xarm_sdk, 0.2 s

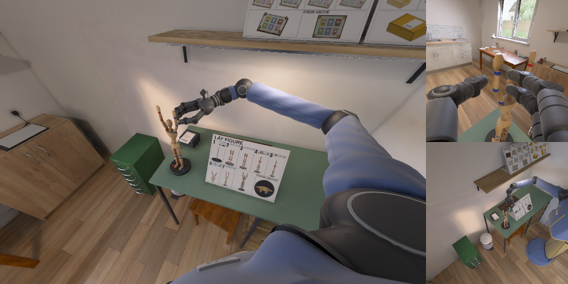R 710 -106 398, -14 97 -18, 99 14 2, 32, tips 0 -28 176, 15 27 178, -15 27 178. Base. Head -22 44. Camera 134 -39 779, 67 -27 -69, -38 -93 0
arm.set_servo_cartesian([710.4, -105.6, 398.0, 175.1, -79.3, 103.0])
arm.set_gripper_position(181)
arm.move_thumb(0.0, -28.0, 176.5)
arm.move_index(15.2, 26.6, 178.0)
arm.move_middle(-15.2, 27.1, 178.0)
base.move(0.0, 0.0, 0.0)
head.move(-22.2, 43.6)

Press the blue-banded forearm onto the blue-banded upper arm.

arm.set_servo_cartesian([710.5, -133.1, 404.1, 173.7, -79.8, 103.0])
arm.set_gripper_position(192)
arm.move_thumb(0.0, -29.0, 176.4)
arm.move_index(15.2, 27.6, 177.9)
arm.move_middle(-15.2, 28.0, 177.9)
